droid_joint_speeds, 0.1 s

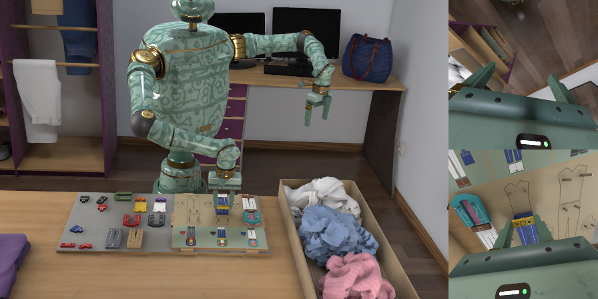R joints 71 40 -92 90 97 -88 -59, 475 -217 59, 0 -1 -100, -67 -74 1, 44. L joints 107 61 -108 105 124 -98 73, 456 327 239, 0 0 -100, 0 100 0, 110. Torso joints 381. Base. Camera 1563 -1374 1042, -62 65 -43, 71 71 6

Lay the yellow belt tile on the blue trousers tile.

[-0.03, -0.02, 0.00, -0.04, -0.03, 0.03, -0.02, 0.65, 0.00, 0.00, 0.00, 0.00, 0.00, 0.00, 0.00, 0.00, 0.000, 0.000, 0.000, 0.00]
